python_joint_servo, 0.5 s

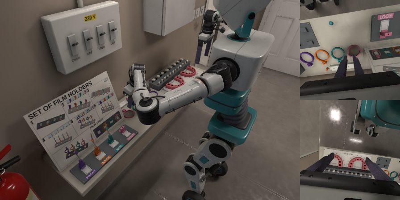R joints 99 57 -76 137 -71 101 -97, 290 -200 222, 0 0 -100, 0 100 0, 128. L joints 64 62 -72 111 67 -81 48, 476 297 64, 23 0 -97, 0 100 0, 22. Torso joints 380. Base. Camera -111 930 795, 45 -63 -63, -81 -59 2
right.servo_j([1.735, 0.986, -1.334, 2.389, -1.233, 1.755, -1.697])
right.gripper.move(0.128)
left.servo_j([1.123, 1.078, -1.251, 1.943, 1.176, -1.414, 0.843])
left.gripper.move(0.022)
torso.move(0.380)
base.move(0.000, 0.000, 0.000)

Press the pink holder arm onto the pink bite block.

right.servo_j([1.735, 0.986, -1.334, 2.389, -1.232, 1.755, -1.696])
left.servo_j([1.178, 0.745, -1.271, 1.583, 1.181, -1.496, 0.792])
